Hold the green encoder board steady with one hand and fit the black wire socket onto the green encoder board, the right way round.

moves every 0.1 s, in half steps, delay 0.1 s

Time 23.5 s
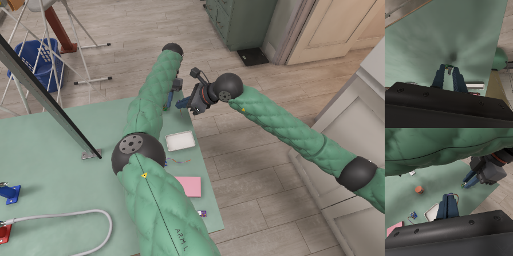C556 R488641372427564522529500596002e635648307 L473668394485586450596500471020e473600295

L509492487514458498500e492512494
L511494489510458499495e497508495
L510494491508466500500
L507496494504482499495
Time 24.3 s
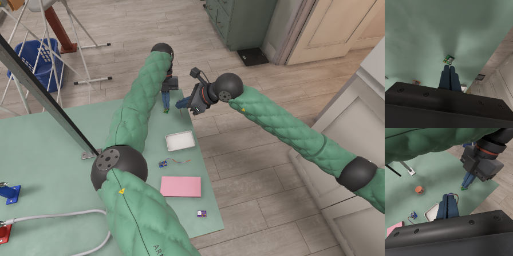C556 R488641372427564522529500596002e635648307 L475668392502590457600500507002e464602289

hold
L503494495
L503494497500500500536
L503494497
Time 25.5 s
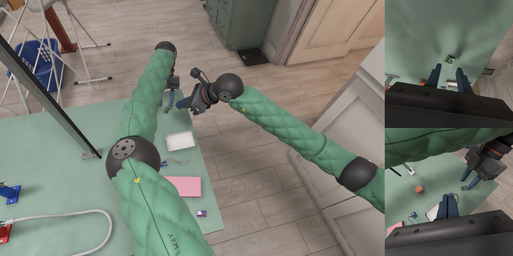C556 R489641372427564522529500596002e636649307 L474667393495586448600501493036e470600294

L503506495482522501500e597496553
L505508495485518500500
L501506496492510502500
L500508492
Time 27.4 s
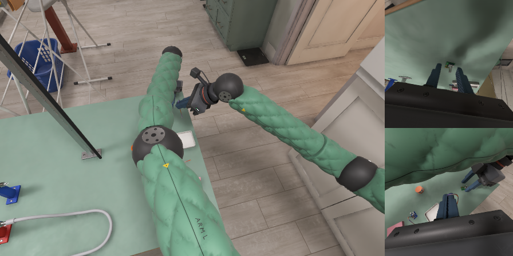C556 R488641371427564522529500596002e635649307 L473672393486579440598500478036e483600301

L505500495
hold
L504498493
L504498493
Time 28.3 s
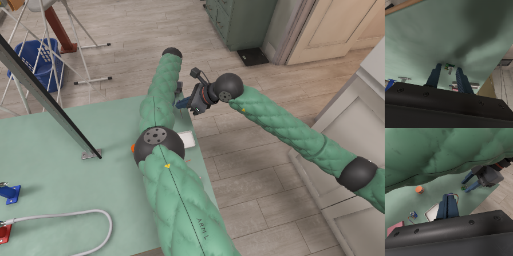C556 R488641371427564522529500596002e635649307 L474673393486578440598500478036e484601301

hold
hold
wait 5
L505496495500500500496
L505496497
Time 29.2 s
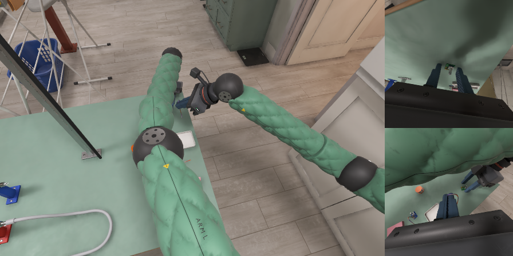C556 R488641371427564522529500596002e635649307 L473673393486578440598500478036e483601301

hold
L503496495502500499496
hold
L502496493500500500496
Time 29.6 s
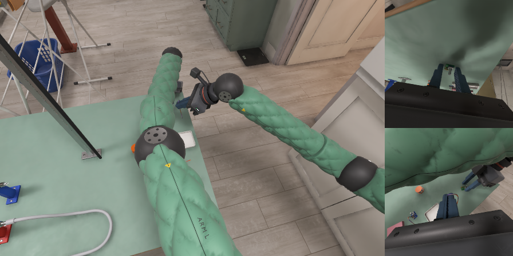C556 R488641372427564522529500596002e635649307 L473673393486579440598500478028e484601301

L504496493
L504496493500500500496
hold
L504496493500500500496
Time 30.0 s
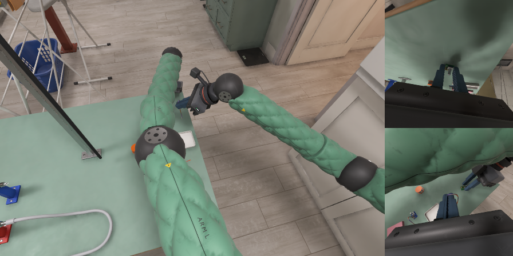C556 R488641371427564522529500596002e635649307 L473673393486579440598500478020e484601301

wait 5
L504496493
hold
hold
L506492490500498500500
L507488488500496500500
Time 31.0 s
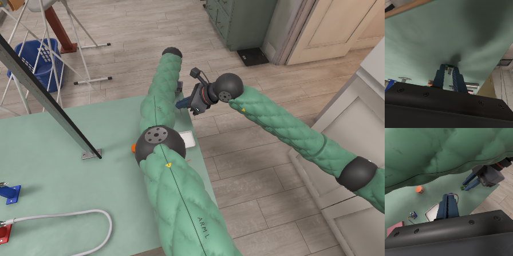C556 R488641371427564522529500596002e635649307 L474673393486579440598500478019e484601301

L505488488502486499500
L505490488502476499500
L507492488506468498500e524504512
L511492487508462500500e504502501
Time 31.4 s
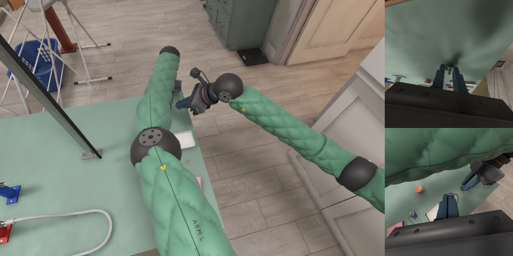C556 R488641371427564522529500596002e635649307 L474672392491579439599500485019e482601300

L507490488511458501500
L507492488511456501500
L507494488508456500500
L510496489506456500500
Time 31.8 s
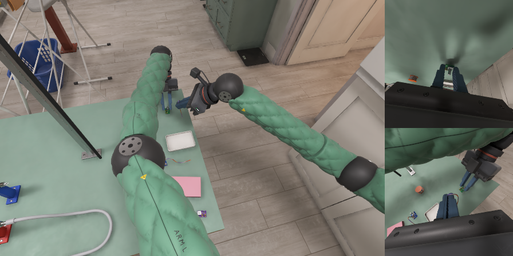C556 R488641371427564522529500596002e636648307 L475670391510583446598501518019e471601294

L511494489502456499500
R502498499 L511496489497456497500
R500508506500504500500 L508496490493458496500
R496520516500508500500 L510498489492458494500
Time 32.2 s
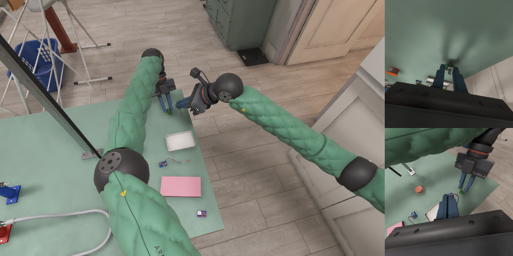C556 R488641372427564522529500596002e636648307 L477670389527584453587500549019e464605288

R488534524500516500500 L510500491492458492500e508516498
R483546531500524500500 L508500492494458493500
R480560534500530500500 L507498494497464495500
R478566535502532499500 L507500494499474496500
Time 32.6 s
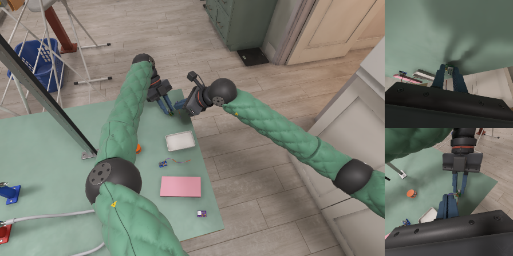C556 R486649377430565530540501592002e632650305 L478671387544580459567500574019e459608283

R480562528502524499500 L505502497499484498500
R484552519500516500500 L505504497500490500500
R490538511
R491526504 L503498497
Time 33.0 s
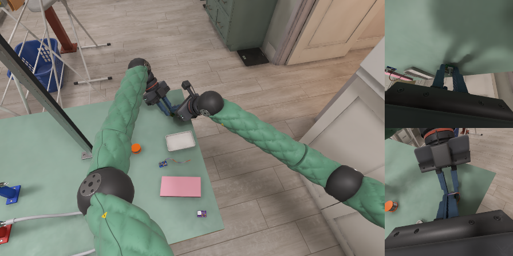C556 R481662383436565542555500583002e625653301 L479672387551579465556500583019e455611279

R497514503
R500506500
R502500499
hold
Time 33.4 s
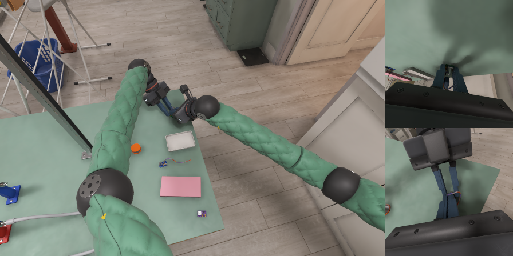C556 R480667384437565542556500583002e623654300 L479672387551579466556500583019e455611279

L501496498
R501496498
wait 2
L501498498
L503500497
L503500497
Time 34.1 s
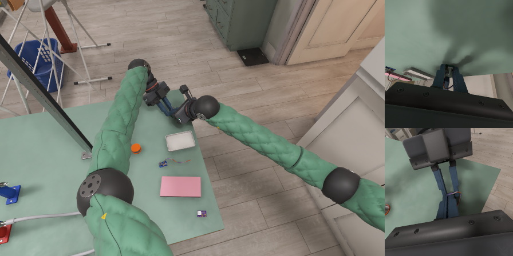C556 R480667384437565542556500583002e623654300 L479673387551579466556500583019e455611279

L501500498
L501500498
L503496497
hold
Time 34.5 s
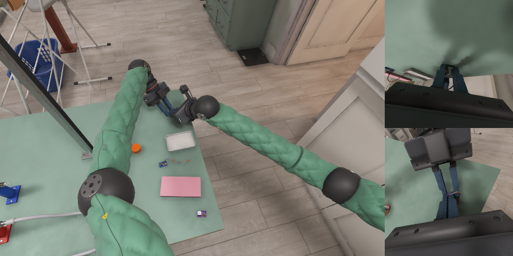C556 R480667384437565542556500583002e623654300 L479673387551579466556500583019e456612279

hold
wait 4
L501496498
R503498497
R504502499
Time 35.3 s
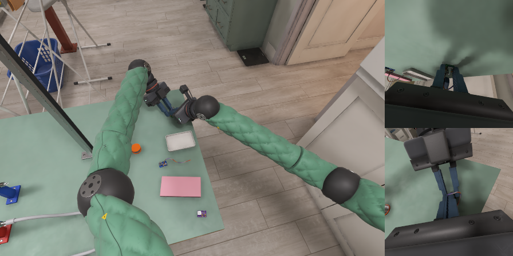C556 R480667384437565542556500583002e623654300 L479673387551579466556500583019e455612279

R502502499
R502502499502500501500
R501502498
hold
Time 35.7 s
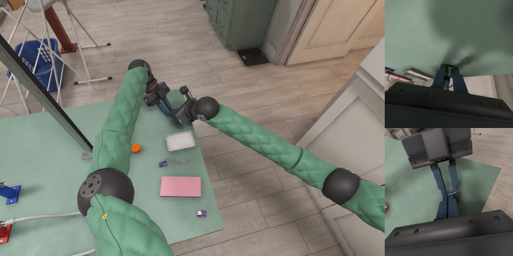C556 R480669385437564543556500583002e623654299 L479673387551579466556500583019e455612279

R503500497
hold
R502500499
R502500499
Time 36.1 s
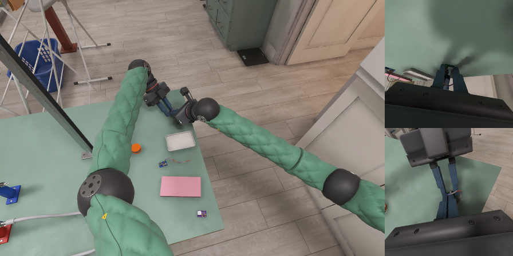C556 R480669385437564543556500583002e624655299 L479673387551579466556500583019e455612279

R501500498
R503500497
R503500497
R503502497
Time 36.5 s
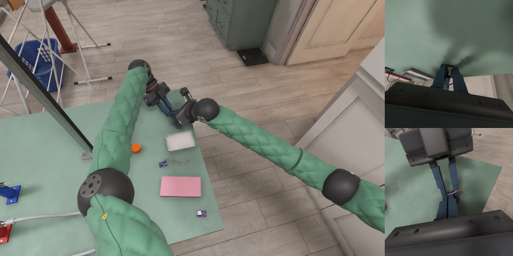C556 R480670385436564543556500583002e624655299 L479673387551579466556500583019e455612279

hold
R501502498
R501504498
R501496498500500500500 L503496497
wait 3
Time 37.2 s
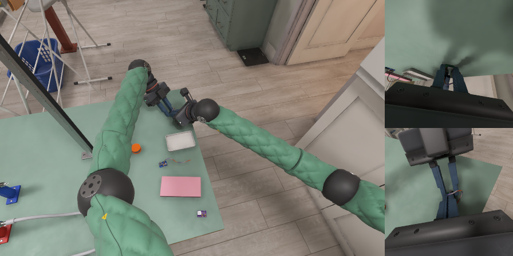C556 R480670385436564543556500583002e624655299 L479673387551579466556500583019e455612279

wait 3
R502500499
R502502499
R502504499
R502506499
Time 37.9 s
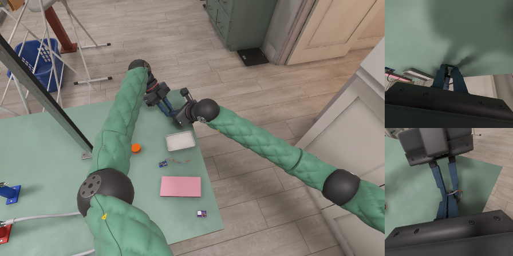C556 R480670385436564543556500583002e624655299 L479673387551579466556500583019e455612279

R502508499
R502510499
hold
R502512499
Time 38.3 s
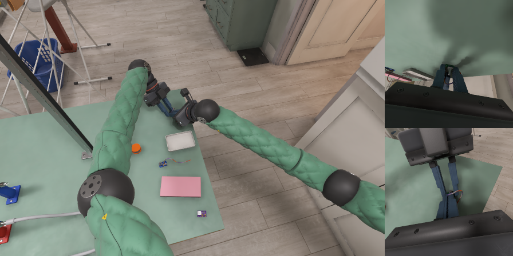C556 R480670385436563544556500583002e624655298 L479673387551579466556500583019e455612279

R502514499
R502514499
R502516499
R502516499
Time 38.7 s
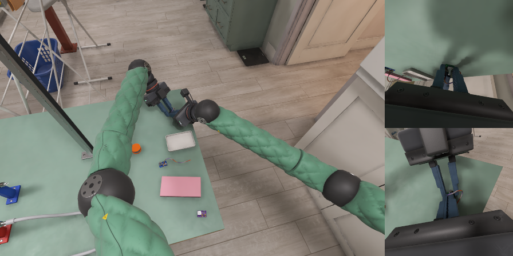C556 R480671385436563544556500583002e624656298 L479673387551579466556500583019e456612279

R502496499500500500500
R504498499498500499500
hold
R501498498
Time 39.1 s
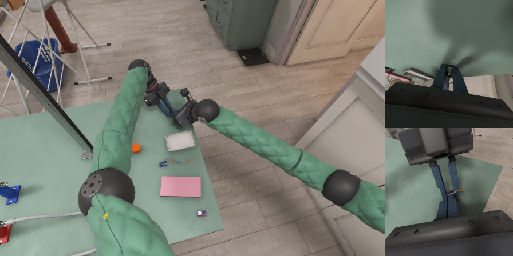C556 R480671385436563543556500583002e624656298 L479673387551579465556500583019e456612279

hold
hold
R503496497499500498500
R503494497
hold
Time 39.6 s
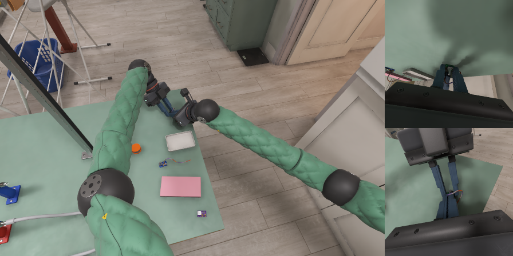C556 R480671385436564543556500583002e624655299 L479673387551579466556500583019e455612279

hold
R501492498
hold
hold
hold
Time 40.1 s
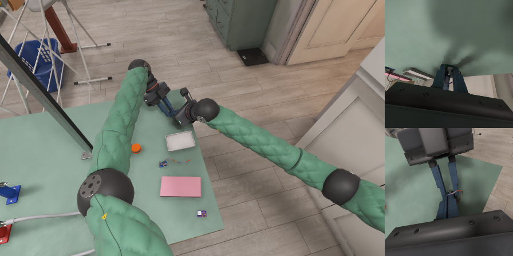C556 R480670385437564543556500583002e624655299 L479673387551579466556500583019e455612279

hold
R504496499
R504498499501498502512
hold
R501498498500500500500
hold
